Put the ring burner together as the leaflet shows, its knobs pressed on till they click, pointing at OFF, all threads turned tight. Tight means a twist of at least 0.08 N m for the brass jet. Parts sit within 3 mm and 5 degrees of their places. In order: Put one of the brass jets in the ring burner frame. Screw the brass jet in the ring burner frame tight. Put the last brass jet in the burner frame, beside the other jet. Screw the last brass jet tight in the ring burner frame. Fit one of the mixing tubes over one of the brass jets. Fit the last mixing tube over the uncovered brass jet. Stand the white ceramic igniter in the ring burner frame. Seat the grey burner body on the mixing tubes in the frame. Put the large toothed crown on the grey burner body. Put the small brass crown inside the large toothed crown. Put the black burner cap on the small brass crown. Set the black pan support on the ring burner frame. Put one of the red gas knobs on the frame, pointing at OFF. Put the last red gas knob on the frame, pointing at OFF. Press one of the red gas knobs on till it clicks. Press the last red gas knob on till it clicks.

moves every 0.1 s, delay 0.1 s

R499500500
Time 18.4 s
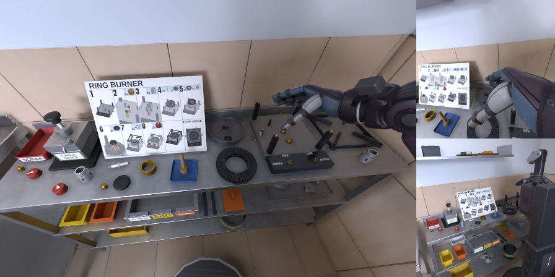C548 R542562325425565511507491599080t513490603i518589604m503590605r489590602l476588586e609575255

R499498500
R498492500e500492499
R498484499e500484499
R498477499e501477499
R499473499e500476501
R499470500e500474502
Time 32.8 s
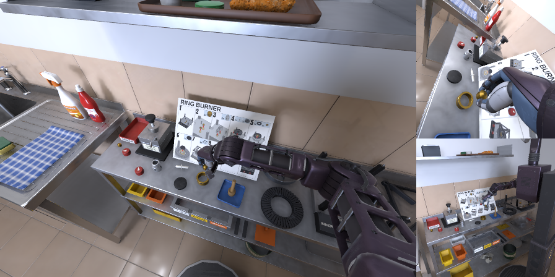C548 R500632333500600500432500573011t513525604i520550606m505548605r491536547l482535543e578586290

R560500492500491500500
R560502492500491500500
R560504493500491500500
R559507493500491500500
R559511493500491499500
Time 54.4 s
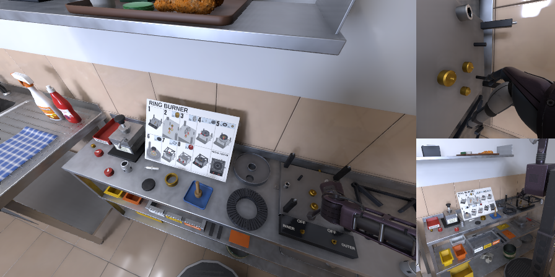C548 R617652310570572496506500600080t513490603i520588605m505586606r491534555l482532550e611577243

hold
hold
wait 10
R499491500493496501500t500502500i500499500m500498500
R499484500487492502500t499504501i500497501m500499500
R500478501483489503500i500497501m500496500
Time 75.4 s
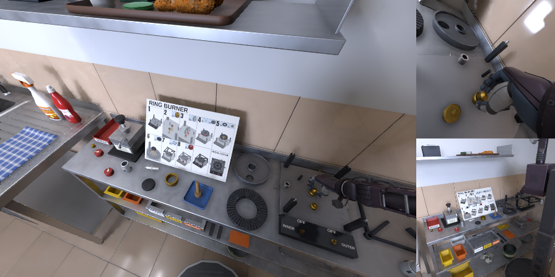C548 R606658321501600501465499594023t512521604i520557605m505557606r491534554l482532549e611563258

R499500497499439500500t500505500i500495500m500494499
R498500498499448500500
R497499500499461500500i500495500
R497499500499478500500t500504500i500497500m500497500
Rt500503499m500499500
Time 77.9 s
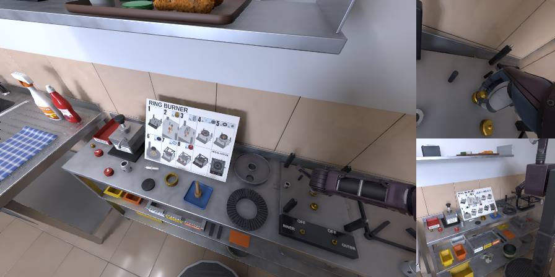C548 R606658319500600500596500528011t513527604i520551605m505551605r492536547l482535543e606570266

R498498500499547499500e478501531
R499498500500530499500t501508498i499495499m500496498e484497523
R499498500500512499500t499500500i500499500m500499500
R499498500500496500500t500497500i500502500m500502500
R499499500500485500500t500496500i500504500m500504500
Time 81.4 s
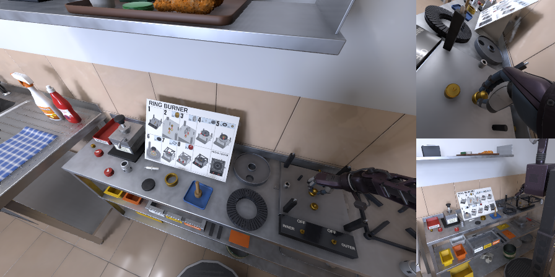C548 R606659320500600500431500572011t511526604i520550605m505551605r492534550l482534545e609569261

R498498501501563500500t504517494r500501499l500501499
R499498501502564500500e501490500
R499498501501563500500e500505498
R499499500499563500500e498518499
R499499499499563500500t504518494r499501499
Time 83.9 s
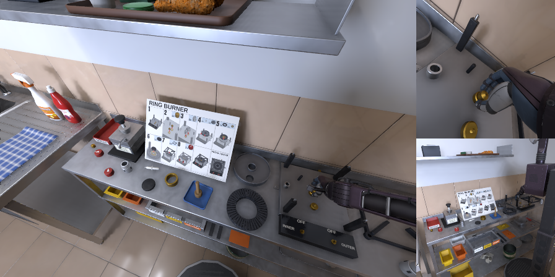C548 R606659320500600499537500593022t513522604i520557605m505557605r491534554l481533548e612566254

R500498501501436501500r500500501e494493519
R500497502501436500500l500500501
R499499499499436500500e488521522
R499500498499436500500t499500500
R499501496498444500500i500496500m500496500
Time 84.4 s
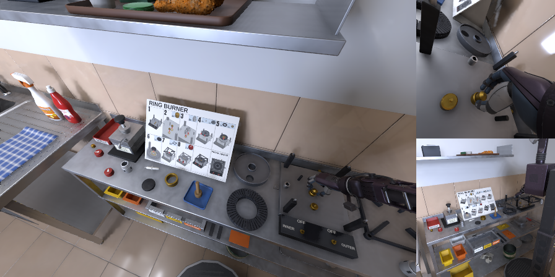C548 R607658321501600501438499578023t513521604i520557605m506557605r491534555l482533550e609566261

R498499498499454500500
R497499500499470501500i500496500m500496500
R497499500500485501500t500501500i499500500m500501500
R498499499t501507499i499498500m500499500r500500499
Rt501513497i499495498m499496498r500500498l501500498
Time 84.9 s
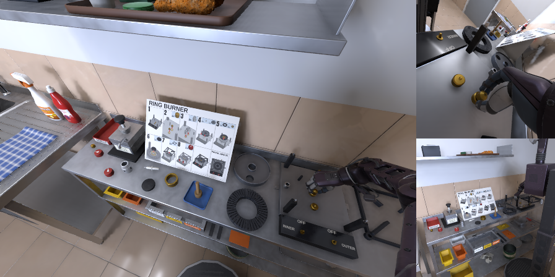C548 R607659320500600500403500525018t512522604i520553605m506553605r491534555l482533550e600576273

Rt500502500i501497500m500497500r500499500l501500500
Rt501504499i500498499
Rt501510497i499495499m500497499r500500499l500500499
Rt502517494i499493497m499494497r500500497l500500498
R499500499
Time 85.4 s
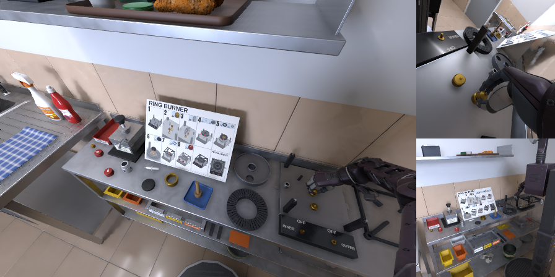C548 R607659320500600500403500524014t513525604i520551605m505551605r491533555l482533549e600576273

Rt502517495i499492498m500494498r500500498l501500498
Rt501513496i499493498m500495498r500500498l501501498
Rt501510498i499494499m500496499r500500498
Rt501510497r500500498l500500498
R498500500500502499500t501511497r500500498l500500498
R498500500500511499500m500497499r500501498
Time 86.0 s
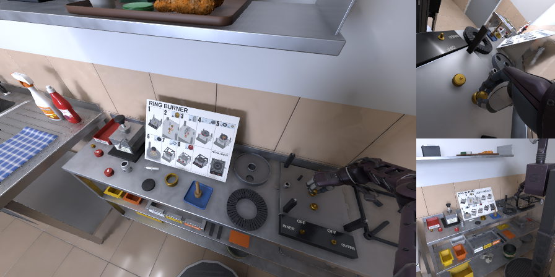C548 R607659320499600500403499524012t513526604i520551605m505550604r492534550l482534545e600577274

R498499499500524500500r500501498
R499499499500541500500t501514496i498494498m500496499l500501499
R499499499500554500500t502512497i499495498m500497499r500501499
R498499500500561500500
R498499500501563500500t503512496m500496498l500501499
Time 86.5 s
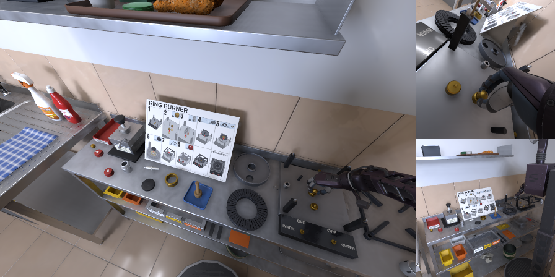C548 R607659320500600500418500557011t512526604i520550605m505550605r492534548l482534543e607569263

R498499501501563500500t504514496i498494498m500495498r500501499
R498498501501564500500t504516494i498493497m500494497e503487497
R498498501501564500500e501499498
R498499501500563500500e499513498
R499499500499563500500t505517494
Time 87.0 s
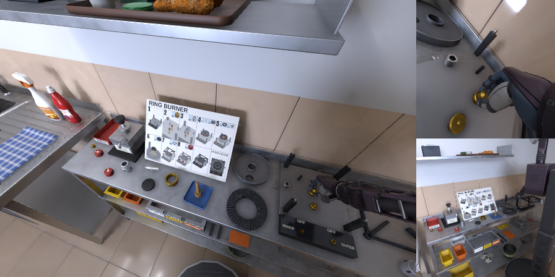C548 R606659320500600501516499599011t511526604i520550605m505550604r492536547l482535542e611563256

R499498500499563500500
R498499501499563499500
R498499501500563499500
R498499501500564499500e478513536
R498499500500562500500e475506540
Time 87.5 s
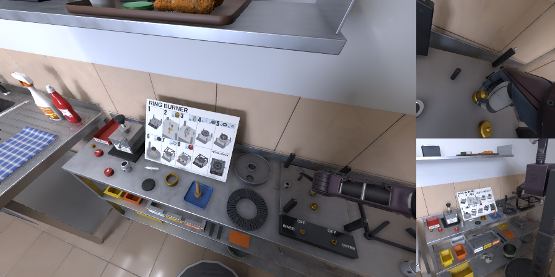C548 R607659320500600500588500547011t513527604i520551605m505551605r492536547l482535542e607570264

R498498501500552500500e477500535
R499498501500540500500t501511497i499493498m500495498e480497529
Rt500504499i499497499m500498499
R499499500500503499500t500499500i500501500m500501500
R499499500500489499500t501497500i500503500m500503500
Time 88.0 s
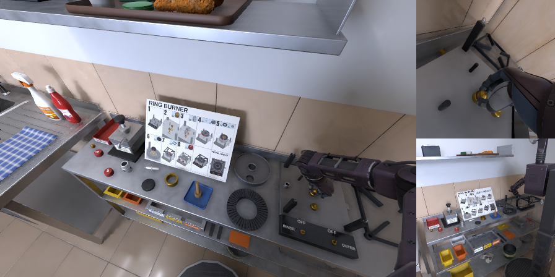C548 R607659319500600500593500464012t512527604i520551605m505551605r492536547l482535542e598571278

R499499500500479500500t501497500i500503500
R500499500500464500500
R499500499500449500500t500499500
R498500499500440500500i500501500m500501500r500499501l500499501e525494462
R498499499500436501500i500501500m500502500r500498503l501498502
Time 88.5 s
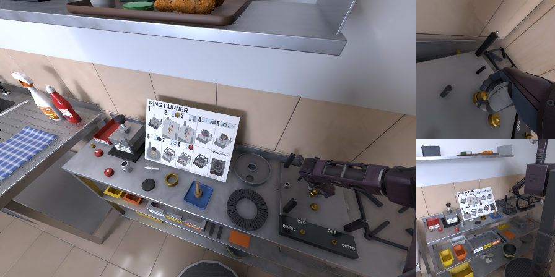C548 R607659320500600500600500496018t513523604i520555605m505554605r492536547l482535542e602569273

R499499499500436501500t500499500i500501500r500499505l500498504
R499499499501436500500i500501500r500499504l500499503e518495459
R499499499501436500500l500499505
R500499499501437500500m500501500r500500502
R500499500500436500500r500500502
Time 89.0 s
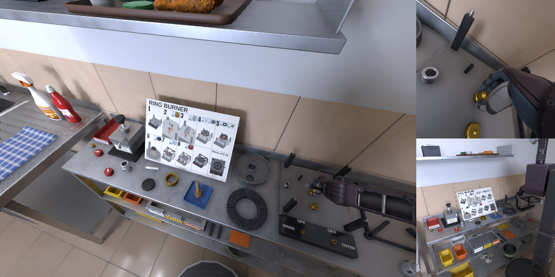C548 R606659320500600500547500589021t513523604i520556605m505556605r492534552l482533547e611566255

R500499501501436500500e496490515
R500497503501436500500r500500502e492499522
R499499500500436500500e490515521
R499500498499437500500r500500502e486527523
R499501497498438500500t499499500i500496500m500496500
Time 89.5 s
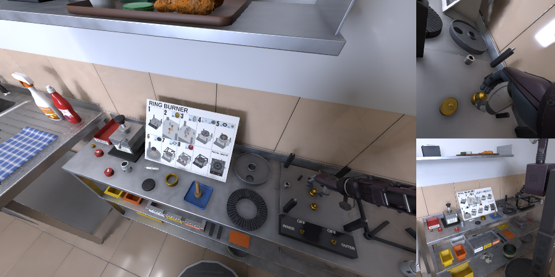C548 R607659321501600501447499585022t513521604i520556605m505557605r492534554l482532549e610565260

R499500498498448500500
R497499499499461501500i500496500
R497498500500478501500i499500500m500501500
Rt500506499i499498499m500499499r500500499
Rt501512498i499495499m500496499r500500498l501501498
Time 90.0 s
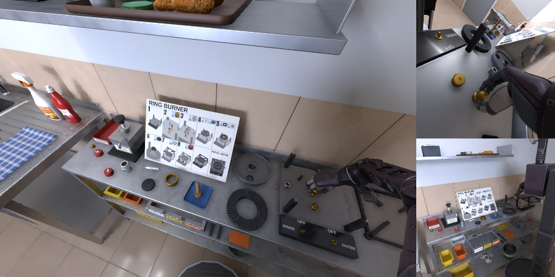C548 R607659320500600500403500525020t513521604i520553605m505553605r492534556l482532549e600576272

Rt500503501i501498501m500497501r499500500l500500501
Rt500499501i500501500m500502501r500500501
R498499499500506500500t501506498i500497498m500499499r500500499l500500501
R499500499500517500500t502514495i499494497m500496497r500500497l501500498
R499499499500533500500
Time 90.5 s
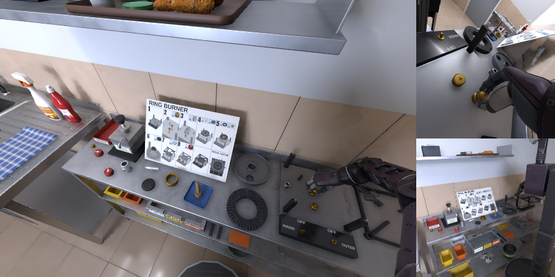C548 R607659320500600500403500524016t512524605i520552605m505552605r492534555l482533550e600576273

R498499499500548500500t502514496i499493498m500495498r500500498
R498498499500558500500r500500498l501500498
R498498500500563500500m500495499r500500498
R497498500501563500500t503514495i498493498m500494498r500500498l500500498
R497498501501563500500t503515495i498492498m500493498r500500498l500500498
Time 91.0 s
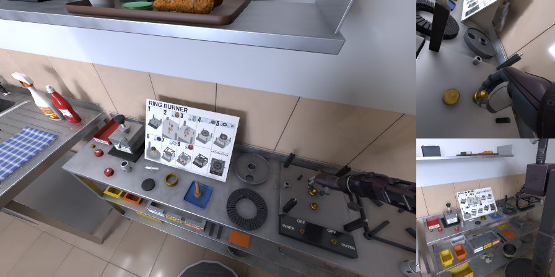C548 R607659320500600499447501585011t512527604i520551604m505551604r492534551l483533547e610567258

R498498501501563500500t504516495r500500498e501491501
R499498501500563500500e499505501
R499498500499564500500r500501498l500501499e497518502
R498499500499564500500
R498499500499564500500
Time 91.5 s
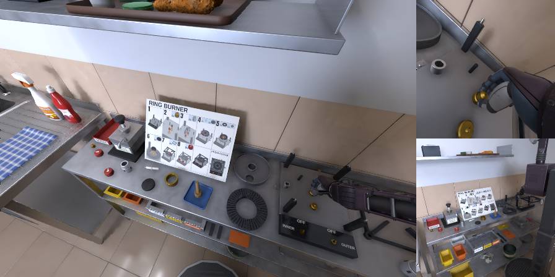C548 R607659320499600501545500589011t511526604i520550605m505550605r492534549l482533545e611565256

R498499500500564499500
R498499500500563499500t505516495r499501499l500501499e479512537
R498499500500563499500
R498499501500557500500e476505536
R498499500500547500500e478500532
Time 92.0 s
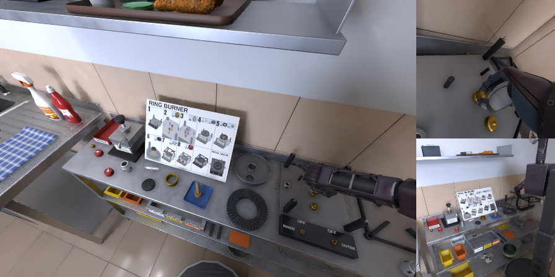C548 R607659320500600500600500507011t512527604i520551605m505551605r491535547l482534543e603572270

R499498500500530500500t503507498i499495498m500496498
R499498500500511500500t502499500i499500500m500499500
R499498500500496500500t503497500i500502500m500502500
R499499500500486500500t503496500i500504500m500504500
R499499500500475500500t501497500e508492493
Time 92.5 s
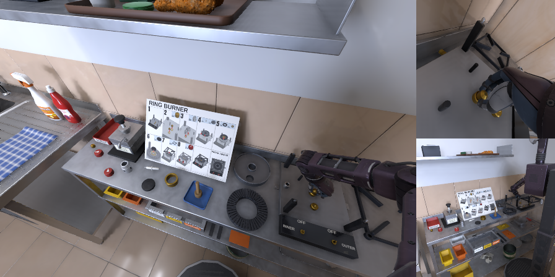C548 R607659320500600500594500467014t511525604i520552606m505552605r491535547l482535543e598572278

R499499500500463500500
R499499499500455500500t500499500i500502500m500502500r500499502l500500501
R498500498500451500500r500499505l500499503e520496470
R498500498500455500500e519501466
R499499499500463500500t501500501l501499504
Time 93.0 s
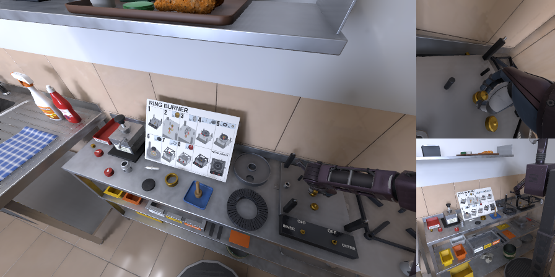C548 R607659320500600500599500516021t512522604i520556605m505556605r491534548l482535544e604568270

R500499500500475500500r500500502l501499503
R499499500501487500500l501499503
Rr500500502
hold
Rr500500502l500500501
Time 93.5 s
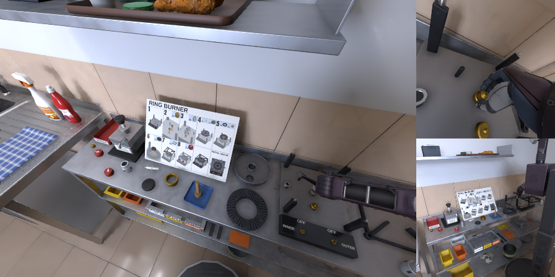C548 R606659320500600500581500559021t513522605i520557605m505556605r491534553l482533549e608568262

hold
hold
R500500500
hold
R500500500
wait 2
Rt500506500i500495500m500495500
hold
Rt500506500i500495500m500495500
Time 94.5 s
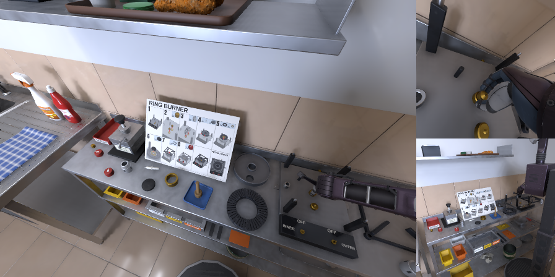C548 R607659320500600500581500558020t513523605i520556605m505556605r491534555l482533550e608568262

Rt500501499i500495500m500495500
Ri500494500m500499500
Rt500510497i499497499m500497498
Rt502523493i498493497m499492496r500500498l500501498
Rt504532486i497489494m499487493l501500498
R500499499500505500500t504530487i498488495r500500497l501500498
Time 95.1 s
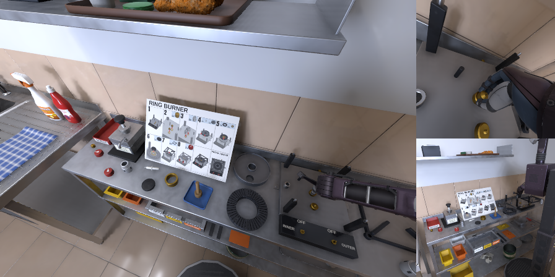C548 R607659320500600500581500558012t513525605i520550606m506551605r491534555l482533550e608568262

R500498500500515500500t504531485i498486494m499485493l501500498
R500498500500526500500t504532484r500500498
R500498500500534500500t505532484r500500498l500500498
R500498500500539500500i496487494r500500498l500500498
R500498499500541500500e485506524
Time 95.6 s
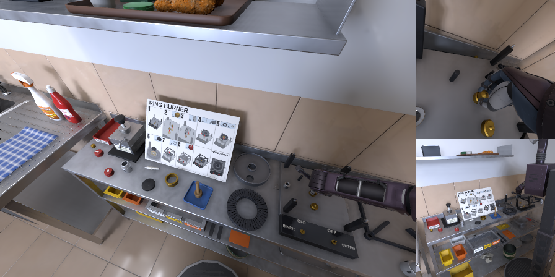C548 R607659320500600500594500534008t509528604i521548605m503550605r492534551l482533547e606570266

R500498499499540500500t511532484m501486493r500501498l500501498
R500499498499536500500e484501524
R499498498500530500500e486498520
R499498498500523500500t515532484r500501498l500501499
R499498498500516500500t516532484m499484492
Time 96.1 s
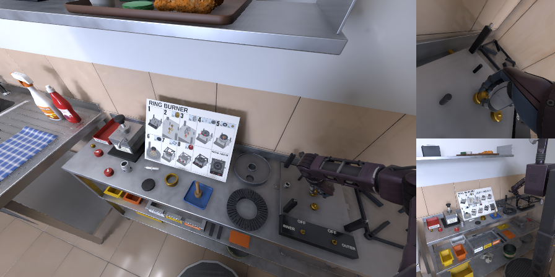C548 R607659320500600500597500475008t505529604i520547604m506551605r492534549l482534544e599572276

hold
Rt518532484r500501499
Rt519532483m495483491
hold
Rt520533482l500500499
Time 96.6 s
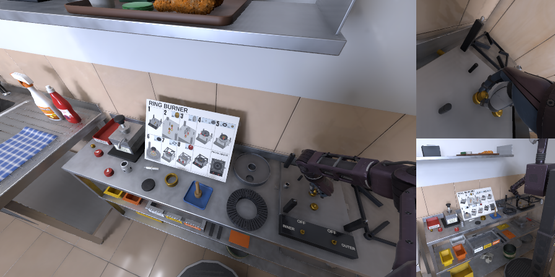C548 R607660320500600500592500462008t505529604i520548604m509552605r492536547l482535543e597572278

Ri497486494m500485493
Rt509517494i498492497m501493497
Rt497500500i499499500m501500500l500500501
R501498500t496498500i499501500m499502500
Rt497496500i499503500m500504500
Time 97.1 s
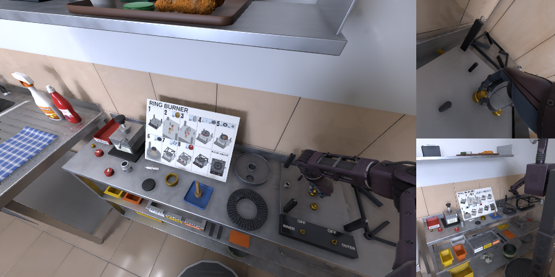C548 R607659320500600500592500462009t508528604i522550605m504551605r492536547l481535543e598572279

Rt501493500i500507500m500508500r500500501l500500501
Rt505493500i499508500m501507500r500497503l500500502
Rt506496500i499505500m501503500r500498505l501498504
Rr500499503l501499503
Rt503501500r500500502l501498503
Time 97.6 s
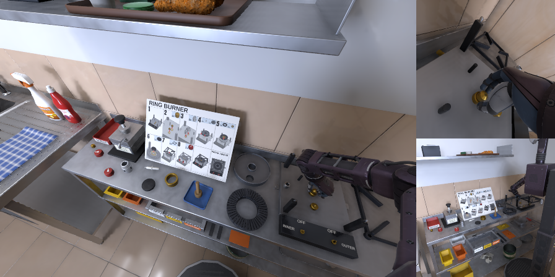C548 R607659320500600500592500462026t510520604i520558605m505559605r492534550l481534545e597572279

Rr500500502l501499502
Rl501499502
R499498499r500500502
R499495500r500500502l500500501e500493502
R499489500e501487503
R499484500r500500502e502483503
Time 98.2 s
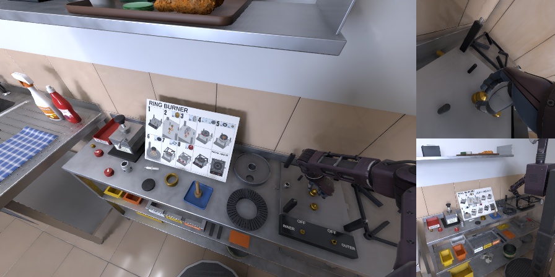C548 R607658320500600500592500462024t512521604i520558605m505558605r492534554l482532549e597571279

R499484499e504487499
R499488499
R499493499
R499497499
hold
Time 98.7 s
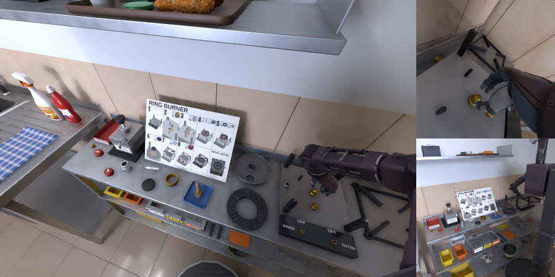C548 R607653320500600500592500462024t512521604i520558605m505558605r492534556l482532550e599566279

hold
R491493500500492499500
R482487501500484499500t500499500m500501500
R473485501500479500500
R468487501500479500500i500501500e501489501
R465490502500478500500e498490504
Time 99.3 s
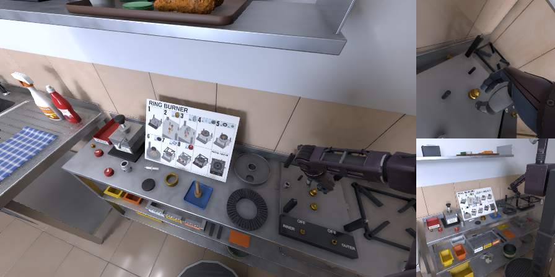C548 R600649320500600500598500480025t512520604i520558605m505559605r492534556l482532550e600564278

R463490503500478500500e495489508
R463491502500478500500e495491507
R464491502500478500500e494492508
R464491502500478500500e493491509
R464492502500478501500t500499500i500501500m500501500e493491509
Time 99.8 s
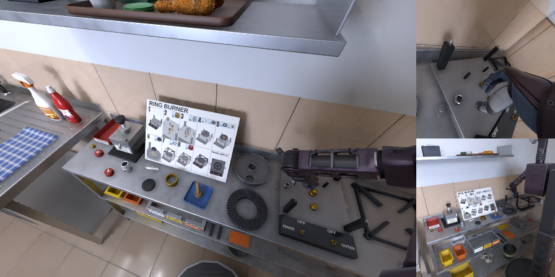C548 R585645322501600500599499513026t512520604i520559605m505559605r492534556l482532550e598559281

R463491502500478501500
R463491502500478500500
R464491502500478500500
R464492502500478500500t500499500m500501500
R464492502500478500500e490494511
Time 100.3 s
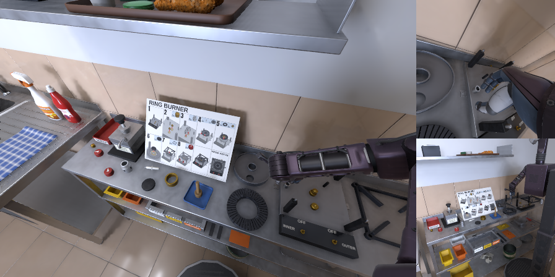C548 R567640323500600500586500551028t512519604i520560605m505560605r492534556l482532550e594556286

R463491502500478500500i500501500e489491511
R463491502500478500500e488492511
R463491502500478500500t500499500e489493510
R464492502500478500500e488493510
R464491502500478500500i500501500m500501500e487493510
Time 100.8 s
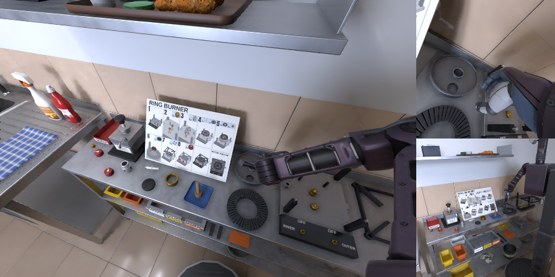C548 R552637324501600500566500575029t512518604i520561605m505561605r492534556l482532550e588553291

R464491502500478500500e488493509
R463491502500478501500e487492509
R463492502500478500500
R463491502500478500500t501499500
R463491502500478500500
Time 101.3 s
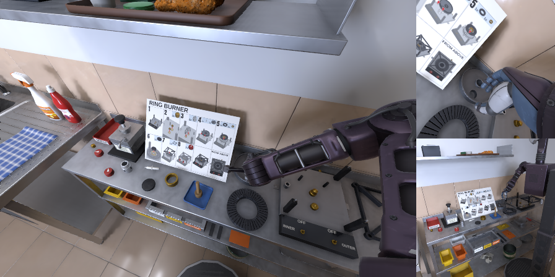C548 R534633326500600500531500595031t512518604i520562605m505562605r492534556l482532550e581550296

R464491502500478501500m500501500e484489508
R464491502500478500500t500499500e486494507
R464491502500477500500i500501500e490500505
R463491502500478500500e494505504
R465492502500479501500e495508503
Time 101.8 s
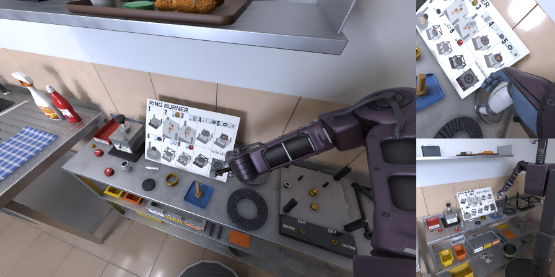C548 R517629327501600500495500600033t513517604i520562605m505562605r492534556l482532550e575547300

R470493501500482501500
R477494501500486500500
R487496500500492500500
hold
R498500499
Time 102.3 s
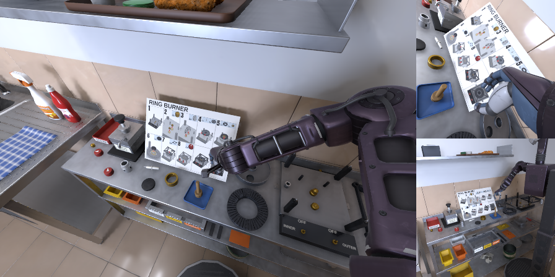C548 R506626328500600500472500596033t513517604i520562605m505562605r492534556l482532550e571547301

hold
hold
hold
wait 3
B500502500
B502507500
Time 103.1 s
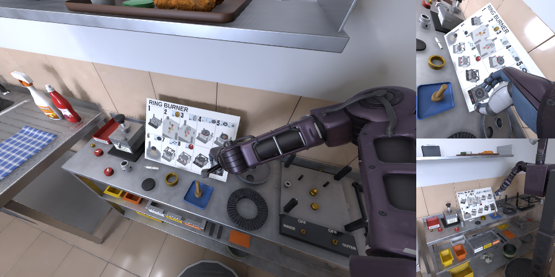C548 R506626328500600500473500596033t513517604i520562605m505562605r492534556l482532550e571547301

B504515500
B507524500
B509532500
R496500500 B511540500
B513546500
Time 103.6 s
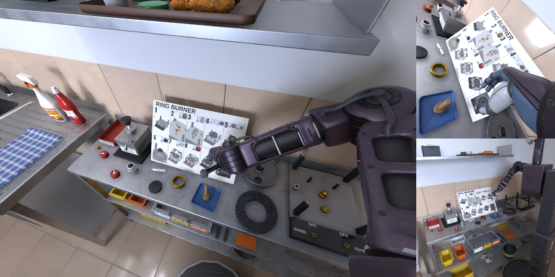C548 R505626328500600500473500596033t513517604i520562605m505562605r492534556l482532550e572547301

B515552500
B516557501
B517562501
B518566500
B519569500
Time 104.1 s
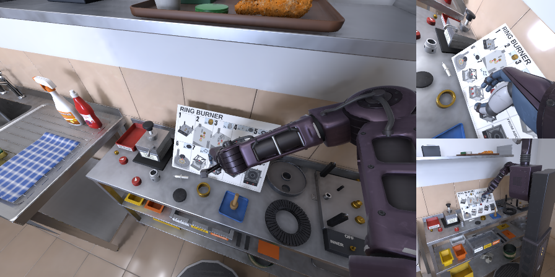C548 R506626328500600500473500596033t513517604i520562605m505562605r492534556l482532550e574547300

B520571500
B520571501
B520572500
B519570500
B518567500
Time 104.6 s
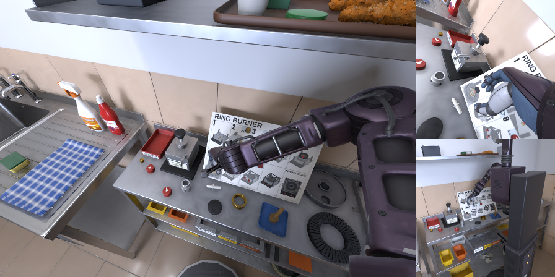C548 R506626328500600500473500596033t513517604i520562605m505562605r492534556l482532550e575547300

B518565501
B517561500
B516557500
B514550500
B512544501
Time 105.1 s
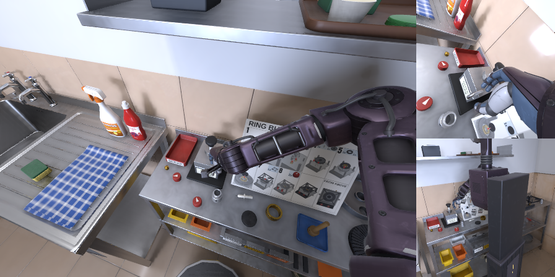C548 R506626328500600500473500596033t513517604i520562605m505562605r492534556l482532550e572547301

B510537500
B508530500
B506522500
B504513500
hold
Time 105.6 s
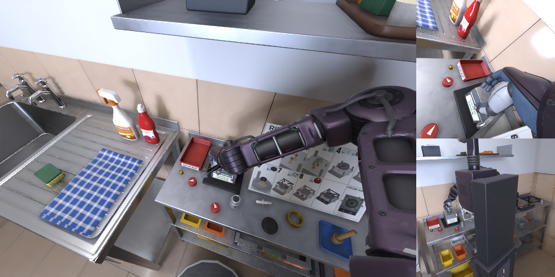C548 R506626328500600500473500596033t513517604i520562605m505562605r492534556l482532550e573547301

hold
hold
hold
hold
R496500501500499500500
